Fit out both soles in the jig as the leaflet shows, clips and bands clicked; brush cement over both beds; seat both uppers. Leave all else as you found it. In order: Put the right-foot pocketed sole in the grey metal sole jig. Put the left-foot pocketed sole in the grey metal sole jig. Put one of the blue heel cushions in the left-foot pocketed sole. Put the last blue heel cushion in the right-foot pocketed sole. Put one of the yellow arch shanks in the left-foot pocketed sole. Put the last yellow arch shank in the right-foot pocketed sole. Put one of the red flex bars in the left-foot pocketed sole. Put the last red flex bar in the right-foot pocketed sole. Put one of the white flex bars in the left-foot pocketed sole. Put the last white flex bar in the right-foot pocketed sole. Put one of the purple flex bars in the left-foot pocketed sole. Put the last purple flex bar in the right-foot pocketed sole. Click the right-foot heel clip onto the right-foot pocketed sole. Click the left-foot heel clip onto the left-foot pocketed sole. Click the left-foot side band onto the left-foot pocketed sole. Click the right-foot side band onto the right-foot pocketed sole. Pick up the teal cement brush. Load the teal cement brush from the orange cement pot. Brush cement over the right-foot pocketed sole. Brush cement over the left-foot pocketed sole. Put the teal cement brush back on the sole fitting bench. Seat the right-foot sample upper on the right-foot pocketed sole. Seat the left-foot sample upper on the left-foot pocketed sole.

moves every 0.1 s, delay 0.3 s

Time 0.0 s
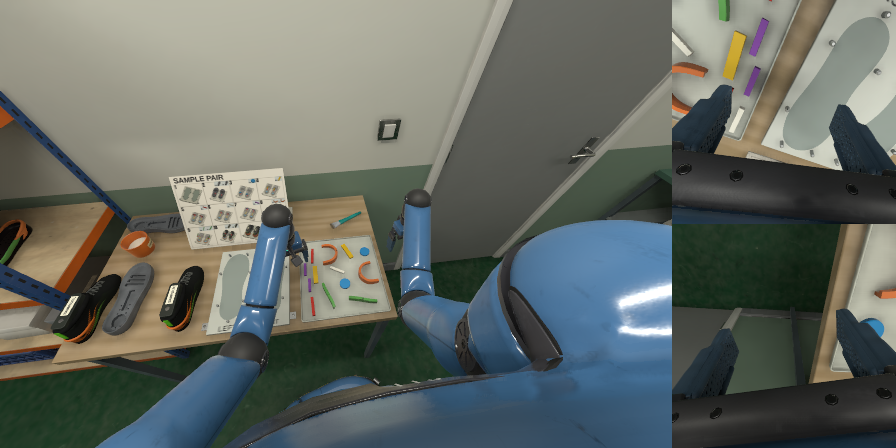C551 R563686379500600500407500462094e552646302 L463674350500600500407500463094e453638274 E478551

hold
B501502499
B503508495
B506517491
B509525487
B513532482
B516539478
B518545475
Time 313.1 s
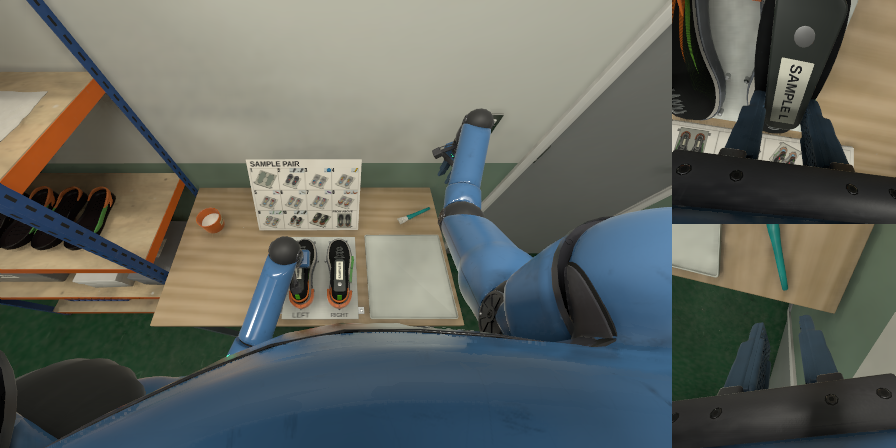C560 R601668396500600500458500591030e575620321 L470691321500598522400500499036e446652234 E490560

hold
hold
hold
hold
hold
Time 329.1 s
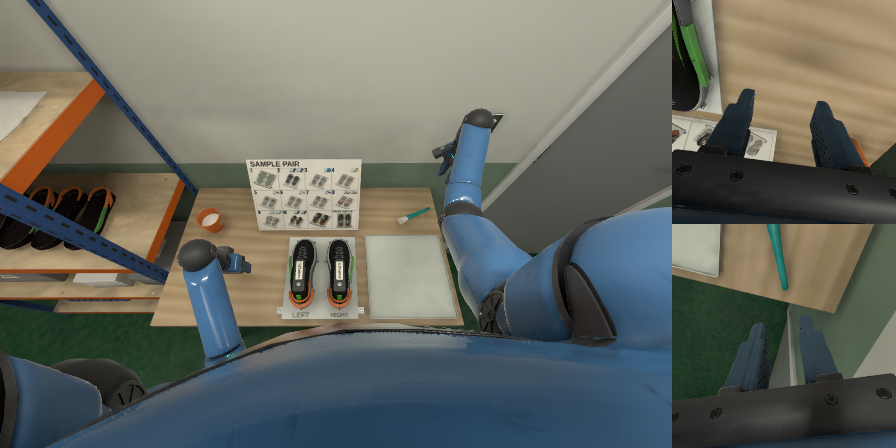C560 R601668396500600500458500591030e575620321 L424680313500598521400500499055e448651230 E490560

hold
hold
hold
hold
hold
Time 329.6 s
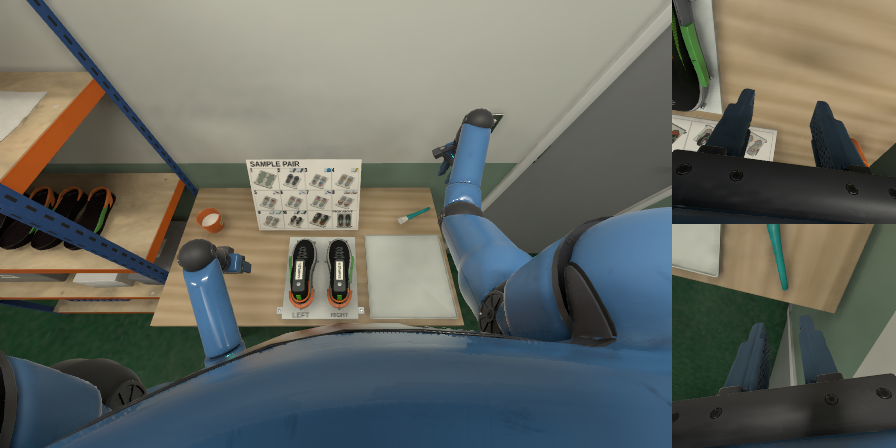C560 R601668396500600500458500591030e575620321 L424680313500598521400500499055e448651230 E490560

hold
hold
hold
hold
hold
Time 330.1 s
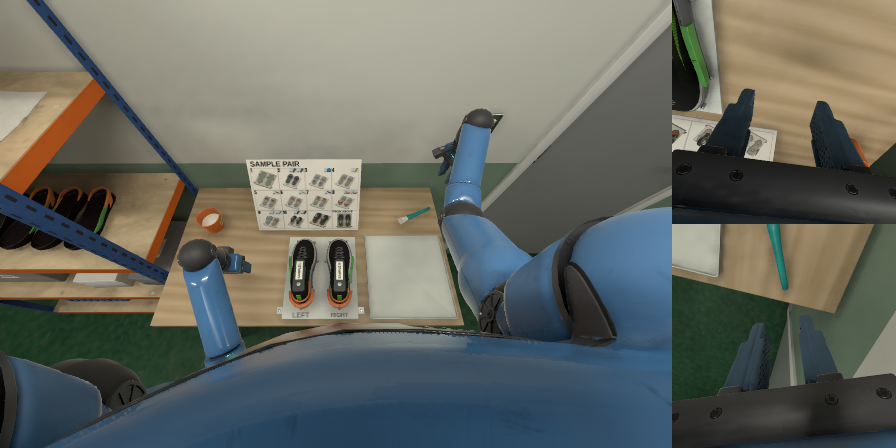C560 R601668396500600500458500591030e575620321 L424680313500598521400500499055e448651230 E490560

hold
hold
hold
hold
hold
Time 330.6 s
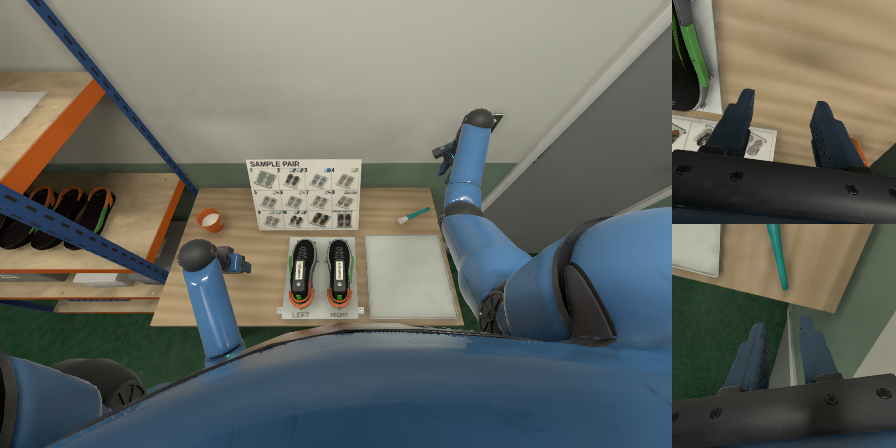C560 R601668396500600500458500591030e575620321 L424680313500598521400500499055e448651230 E490560

hold
hold
hold
hold
hold
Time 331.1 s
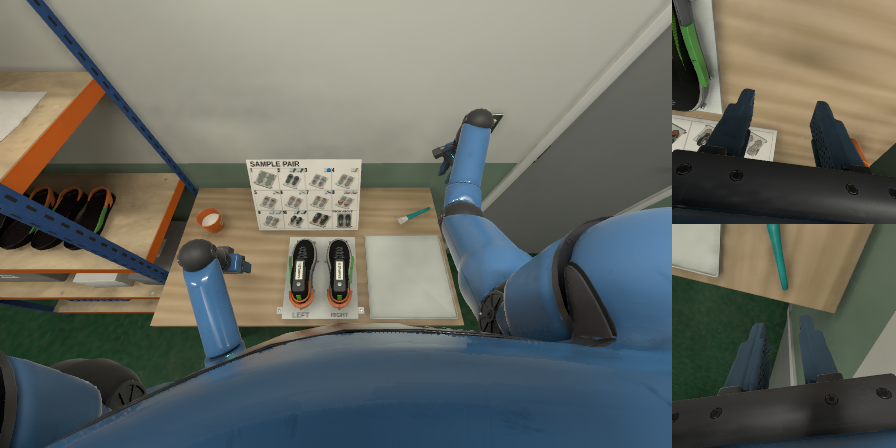C560 R601668396500600500458500591030e575620321 L424680313500598521400500499055e448651230 E490560

hold
hold
hold
hold
hold
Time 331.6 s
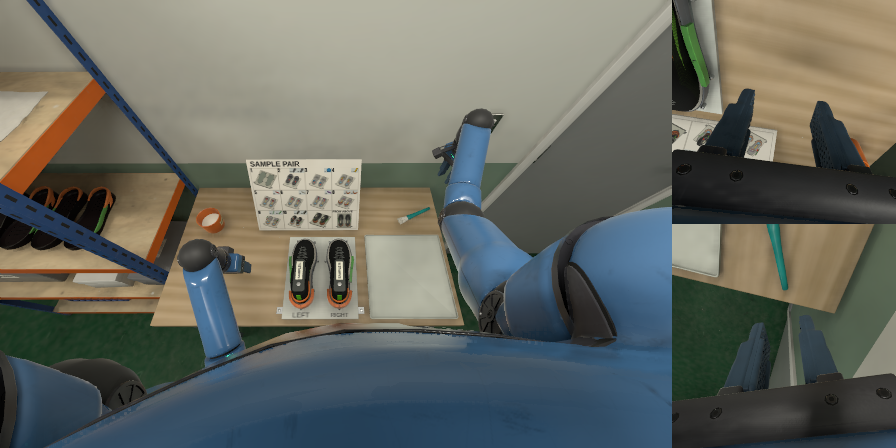C560 R601668396500600500458500591030e575620321 L424680313500598521400500499055e448651230 E490560

hold
hold
hold
hold
hold
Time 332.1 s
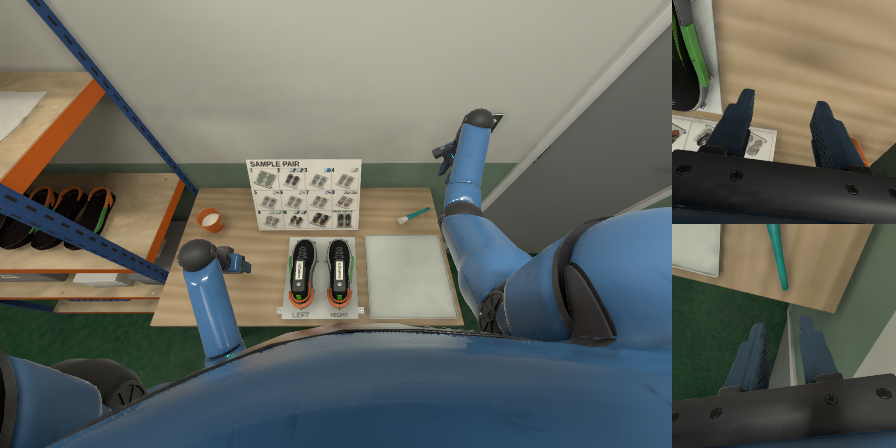C560 R601668396500600500458500591030e575620321 L424680313500598521400500499055e448651230 E490560

done
